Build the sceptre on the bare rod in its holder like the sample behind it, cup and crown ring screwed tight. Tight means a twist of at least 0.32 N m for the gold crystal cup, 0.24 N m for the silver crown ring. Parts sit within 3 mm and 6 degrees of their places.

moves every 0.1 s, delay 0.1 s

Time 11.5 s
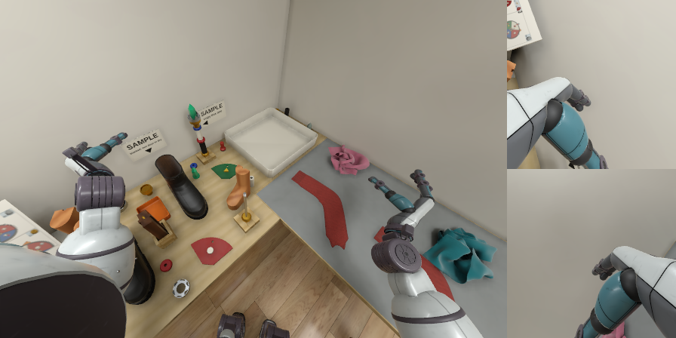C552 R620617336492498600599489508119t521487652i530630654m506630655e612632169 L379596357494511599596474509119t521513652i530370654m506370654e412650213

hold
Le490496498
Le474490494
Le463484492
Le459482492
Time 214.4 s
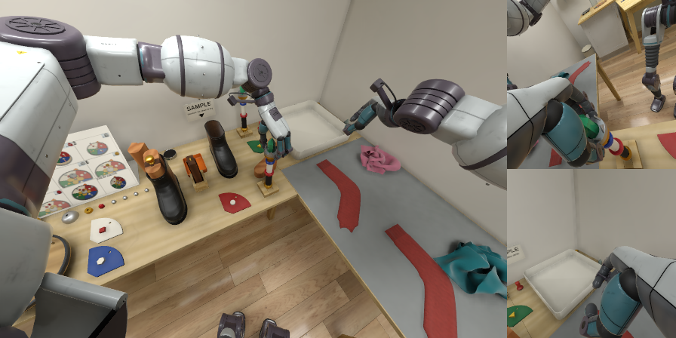C552 R584594376463587533561497579019t524531633i525585635m509555593e664555249 L520615366500600501430500571047t523480653i534412655m509414655e406532345

Lt499500500i500499500m500498500
Li500499500
Lt499504500i500495500m500495500
Lt499507500i500489500m500488500
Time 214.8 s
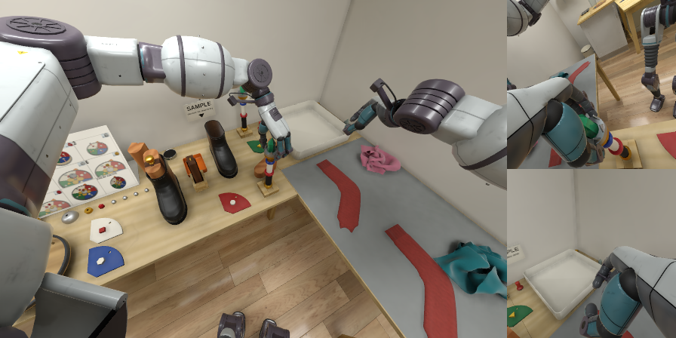C552 R584594376463587533561497579019t524531633i525585635m509555593e664555249 L520615366500600501430500571050t522481653i534410655m509412655e406532345

Lt500505500i500492500
Lt500501500
Lt500498500
Lt500497500
L500494500e501493500
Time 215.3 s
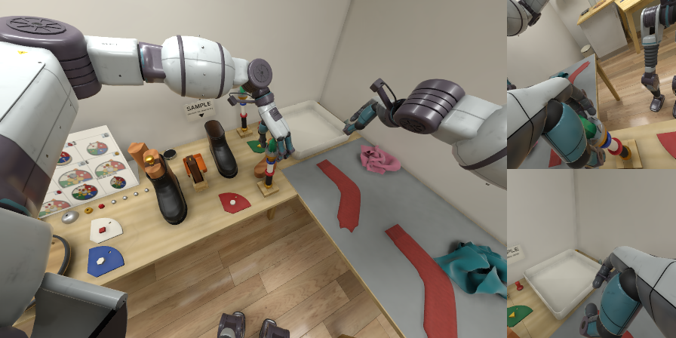C552 R584594376463587533561497579019t524531633i525585635m509555593e664555249 L520615366500600501430500571064t521485653i534401655m509400655e406532345

L500483500
L500468500
L500455499e497478497
L498446498499499501500e497473496
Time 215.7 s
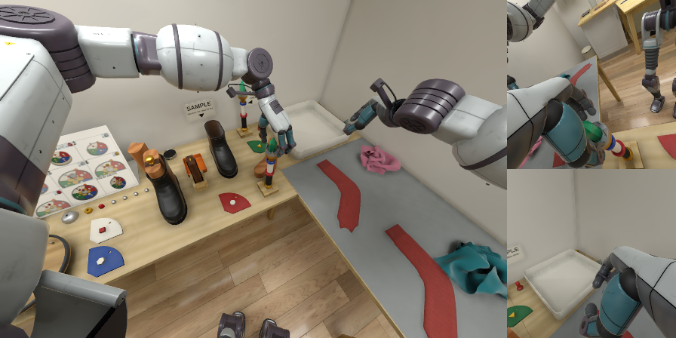C552 R584594376463587533561497579019t524531633i525585635m509555593e664555249 L519606366500600501430500571063t522483653i534401655m509400655e406528344

L495444496497497503500e496471494
L484456490493494505500e488476491
L469472481490492507500
L457489474489491508500
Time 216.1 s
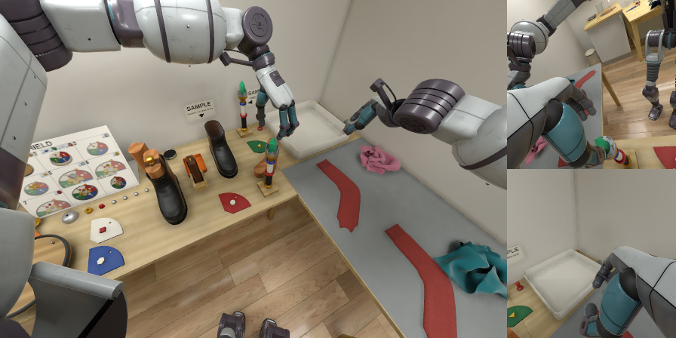C552 R584594376463587533561497579019t524531633i525585635m509555593e664555250 L515586363496600495426500567063t521483653i534401655m509400655e402517342

L452497472488490509500e463498481
L453500472488490509500e464498480
L456501473489491508500e467499480
L464502477491494506500
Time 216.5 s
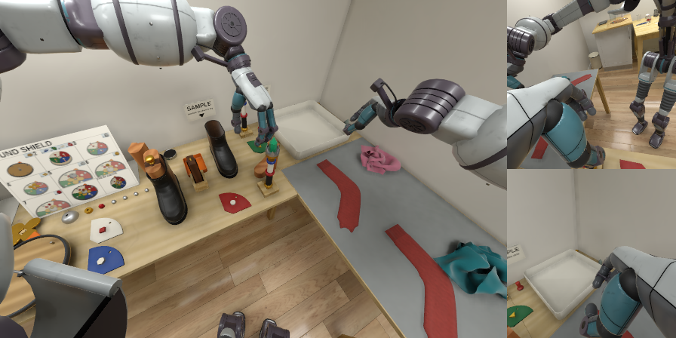C552 R584594376463587533561497579019t524531633i525585635m509555593e665554249 L496584351486597479418500557063t521483653i534401655m509400655e389515334

L474501483494496504500
L484502490
L493501496498499502500
hold
